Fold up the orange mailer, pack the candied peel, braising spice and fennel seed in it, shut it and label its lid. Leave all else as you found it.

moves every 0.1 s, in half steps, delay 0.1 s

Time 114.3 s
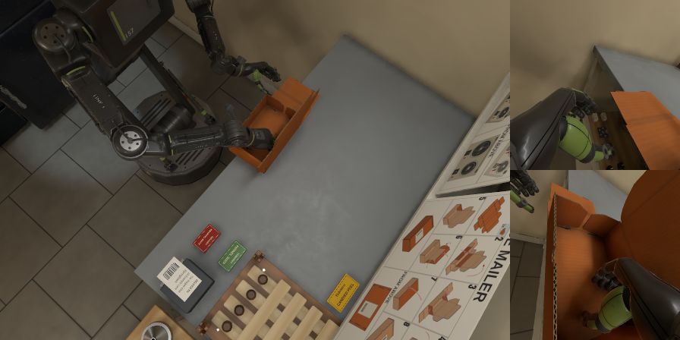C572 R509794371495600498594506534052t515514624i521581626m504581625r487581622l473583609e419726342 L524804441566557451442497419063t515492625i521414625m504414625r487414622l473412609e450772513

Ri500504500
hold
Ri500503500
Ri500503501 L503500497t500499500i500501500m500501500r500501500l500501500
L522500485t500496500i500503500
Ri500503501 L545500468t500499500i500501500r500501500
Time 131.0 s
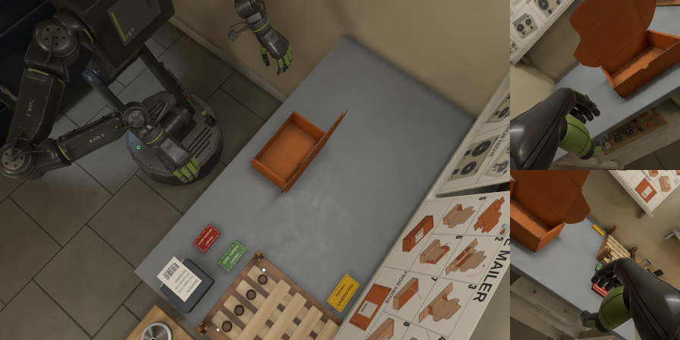C572 R453755337508599490580487441052t515514624i521580626m504580625r487581622l473583609e359712324 L522757429511599493421512560036t515479624i521427626m504427625r488427622l472425610e506724523

hold
hold
B500499502
B500495508
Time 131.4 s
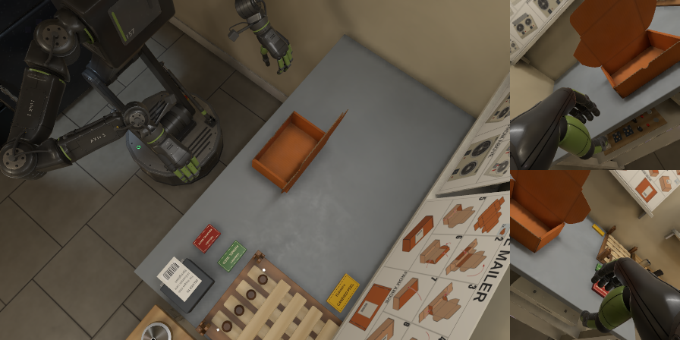C572 R453755337508599490580487441052t515514624i521580626m504580625r487581622l473583609e360712324 L522757429511599493421513560036t515479624i521427626m504427625r488427622l472425610e506724523

B501491517
B502486527
B503481536
B503476544
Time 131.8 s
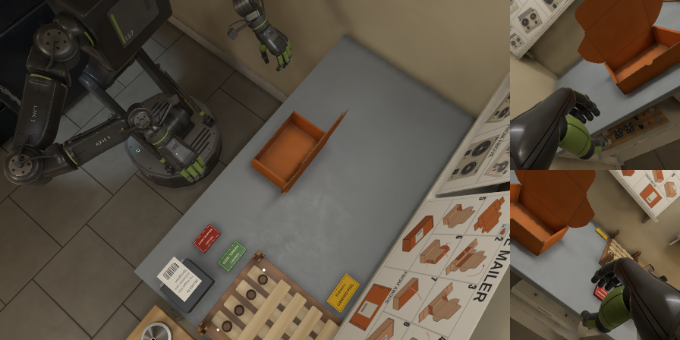C572 R458755337509599490583487446052t515514624i521580626m504580625r487581622l473583609e364712319 L521757432511599494418512555036t515479624i521427626m504427625r488427622l472425610e501725525

B504471552
B505468558
B506465565
B506462570
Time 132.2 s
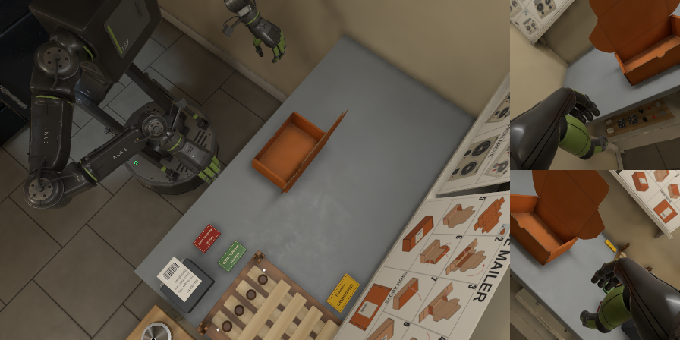C572 R469755336510599492591487460052t515514624i521580626m504580625r487581622l473583609e378712305 L516757440512599496410513541036t515479624i521427626m504427625r488427622l472425610e483725528

B507460575
B507458578
B508457581
B508456582
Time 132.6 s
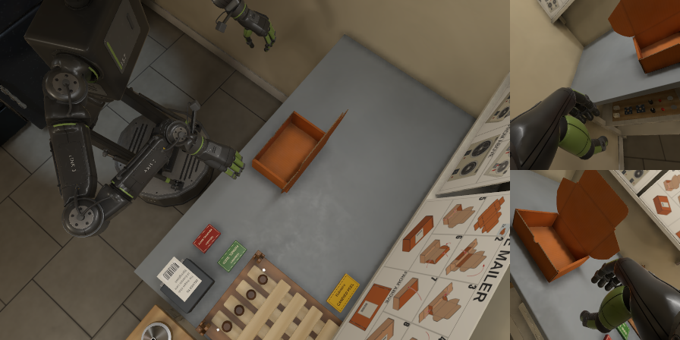C572 R486755339512599494597487481052t515514624i521580626m504580625r487581622l473583609e403712288 L508757451512599498403512520036t515479624i521427626m504427625r488427622l472425610e456725529

B508456583
B508456582
B507457580
B507458578
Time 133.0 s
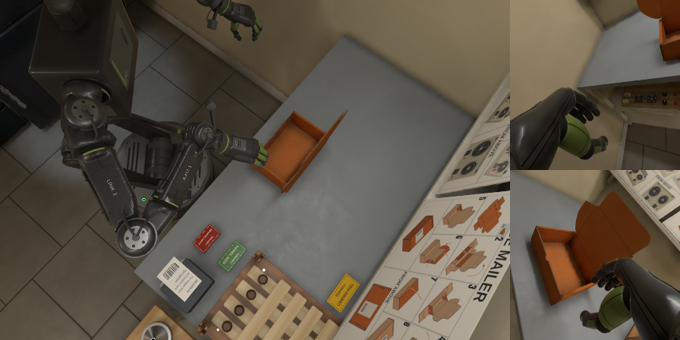C572 R502756346513599497599487505052t515514624i521580626m504580625r487581622l473583609e435712276 L497757460512599502401513496036t515479624i521427626m504427625r488427622l472425610e427725523

R497498500 B507461574
B506463568
B505466563
B505470556
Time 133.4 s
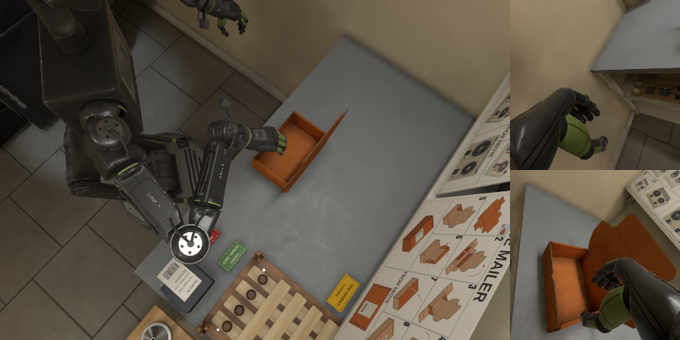C572 R516756356513599500595487529052t515514624i521580626m504580625r487581622l473583609e471712273 L484757466512599505405512472036t515479624i521427626m504427625r488427622l472425610e398725509

B504474549
B503478541
B502483532
B502488523
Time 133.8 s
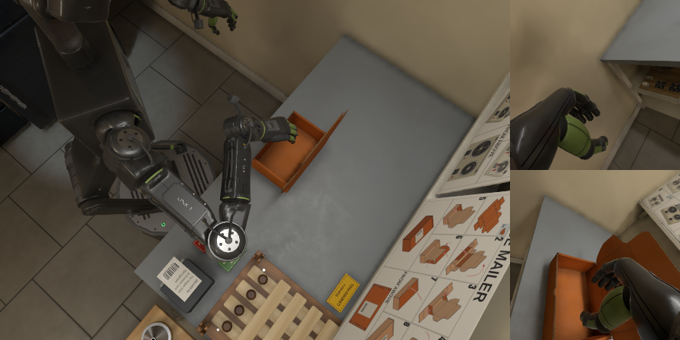C572 R522756362513599502591487540052t515514624i521580626m504580625r487581622l473583609e486712274 L477757467511599506409512461036t515479624i521427626m504427625r488427622l472425610e388725501

B501492515
hold
hold
hold
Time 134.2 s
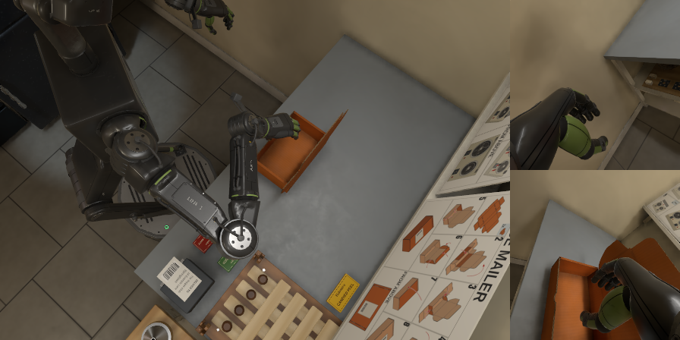C572 R524756365513599502589487543052t515514624i521580626m504580625r487581622l473583609e492712276 L475757468511599506410512458036t515479624i521427626m504427625r488427622l472425610e384724498

L497498500
hold
hold
R501454469503510500500t500492500i500507499m500507500r500507500l500506500
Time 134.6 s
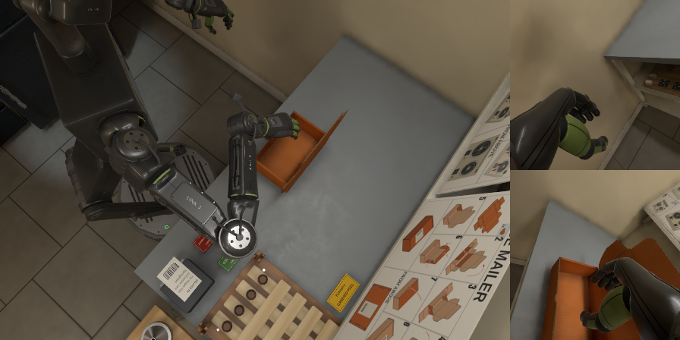C572 R524756365513599502589487543052t515514624i521580626m504580625r487581622l473583609e492712275 L475757468511599506410512458036t515479624i521427626m504427625r488427622l472425610e384724498

R503408440504518501500t500481500i500519499m500519500r500517500l500517495
R502386426506522503500t500481500i500515500m500519500l500516495
R502388426506524503500r500512500l500509496
R503388428506524503500i500505500r500506500
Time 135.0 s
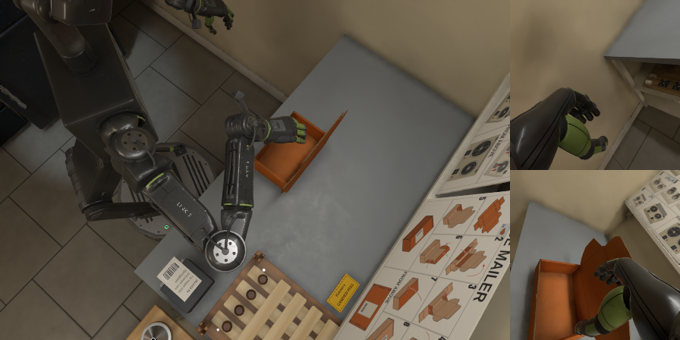C572 R525737353512599504594487530088t515495624i521597625m504599625r487596622l473599605e487705268 L475757468511599506410513458036t515479624i521427626m504427625r488427622l472425610e384724498

R503390428504522504500
R509402424503522503500
R516420417504524501500
R530456404506522503500
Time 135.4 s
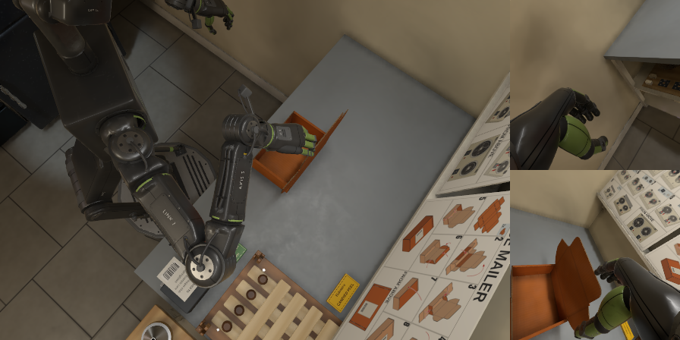C572 R527716337512599506598488513093t515493624i521601625m504601625r487601622l472600604e480697261 L475757468511599506410512458036t515479624i521427626m504427625r488427622l472425610e384725498

R545490387506522503500
R552506380504524501500
R553510381504524501500
R552512385504522501500e454494480
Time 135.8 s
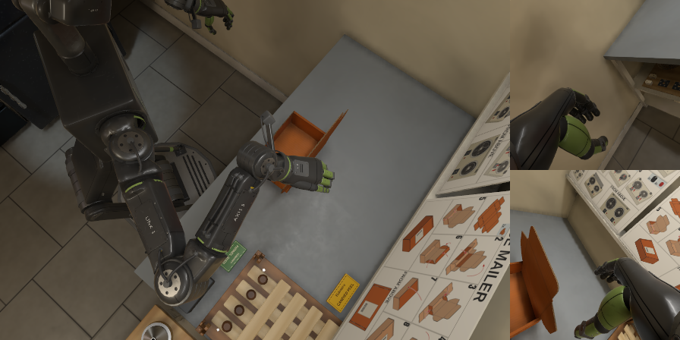C572 R537714313511599508599489496093t515493624i521601625m504601625r487601622l472600604e465694252 L475757468511599506410513458036t515479624i521427626m504427625r488427622l472425610e384725498

R552520391504522501500
R550546403504524501500
R549574415504524501500
R550588421504524501500
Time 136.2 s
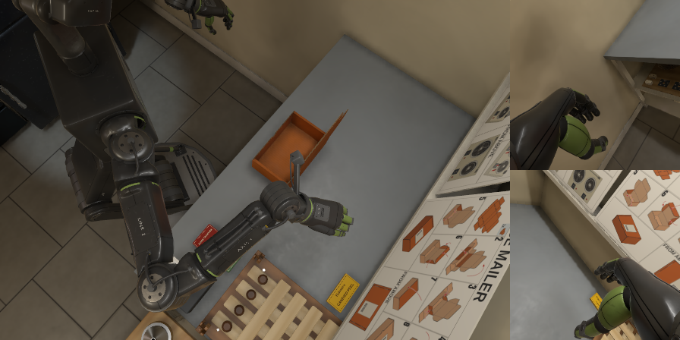C572 R548722291510599510597492479093t515493624i521601625m504601625r487601622l472600604e457693249 L475757468511599506410513458036t515479624i521427626m504427625r488427622l472425610e384725498

R550590424504524501500
R550588427504524501500
R550588424504524501500
R550588424506522500500
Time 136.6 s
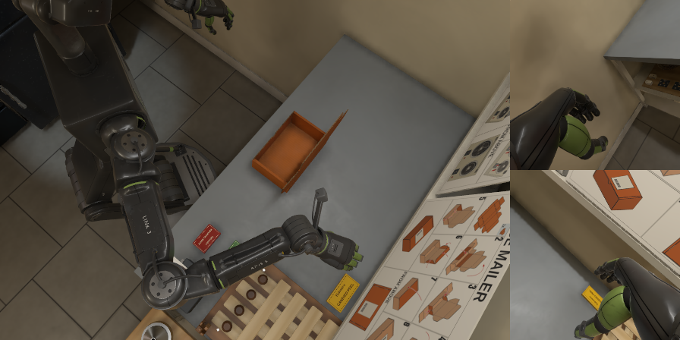C572 R559741274510599512592495462093t515493624i521601625m504601625r487601622l472600604e458693250 L475757468511599506410513458036t515479624i521427626m504427625r488427622l472425610e384725498

R549590425506522500500
R550590427504524501500
R550588427504524501500
R550586429504522501500
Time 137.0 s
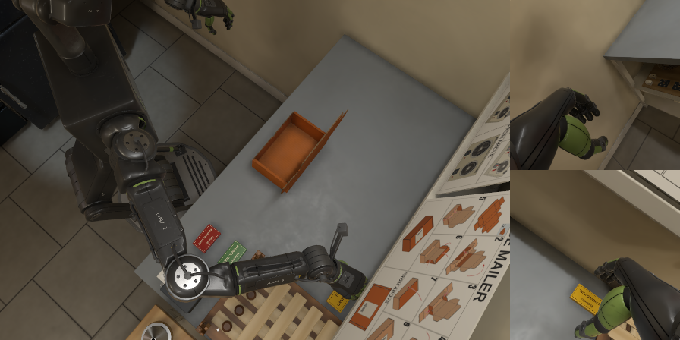C572 R570760257511598514585498447093t515493624i521601625m504601625r487601622l472600604e467697253 L475757468511599506410513458036t515479624i521427626m504427625r488427622l472425610e384725498

R546582434503522500500
R529554459501514499500
R509518487500506500500
hold
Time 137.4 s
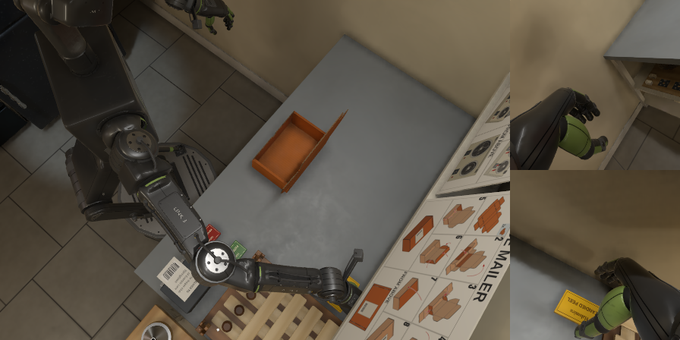C572 R578775245512598515577500437093t515493624i521601625m504601625r487601622l472600604e479706261 L475757468511599506410512458036t515479624i521427626m504427625r488427622l472425610e384725498

R497496506499500499500
hold
hold
hold
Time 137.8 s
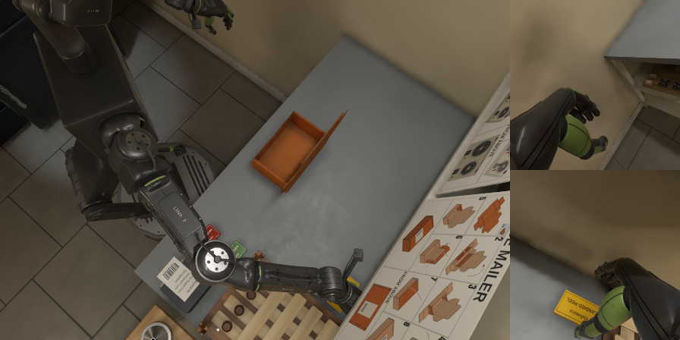C572 R578774245512598515577500437093t515493624i521601625m504601625r487601622l472600604e480706262 L475757468511599506410513458036t515479624i521427626m504427625r488427622l472425610e384725498

hold
R497496503 L497498503
R497496506 L496500504
hold
hold
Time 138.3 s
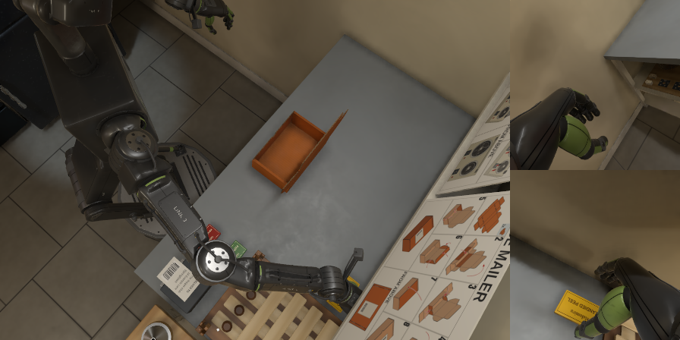C572 R578774246512598515577500437093t515493624i521601625m504601625r487601622l472600604e480706262 L475757468511599506410512458036t515479624i521427626m504427625r488427622l472425610e384724498

hold
R494528500t500512500i500489500m500489500r500490500l500492504e507504507
R490558502t500514500i500487500m500488500r500489500l500491504
R492566503500498500500t500512500i500489500m500488500r500489500l500491504
